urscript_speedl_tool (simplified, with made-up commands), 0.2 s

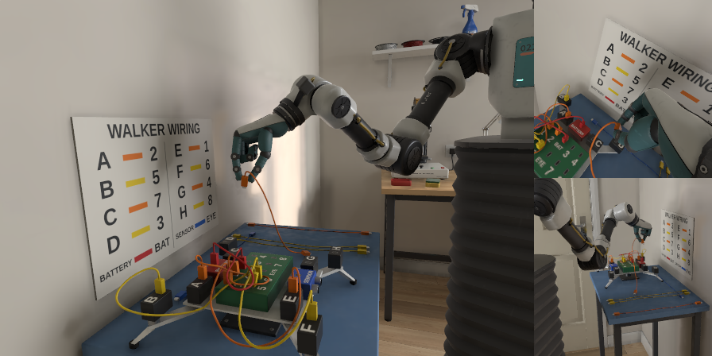R -47 94 625, -22 94 -26, -98 -20 7, 2, tips 15 35 124, 16 58 126, 7 45 64, -10 42 57, -22 42 52. Base. Camera 324, -1 16 99, 100 4 0

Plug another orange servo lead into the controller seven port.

speedl(in_tool([0.146, -0.086, 0.093, 0.07, 0.37, 0.54]), a=5)
rq_move(255)
set_thumb([0.000, 0.000, 0.000])
set_index([0.000, 0.000, 0.000])
set_middle([0.000, 0.000, 0.000])
set_ring([0.000, 0.000, 0.000])
set_little([0.000, 0.000, 0.000])
set_base([0.000, 0.000, 0.00])
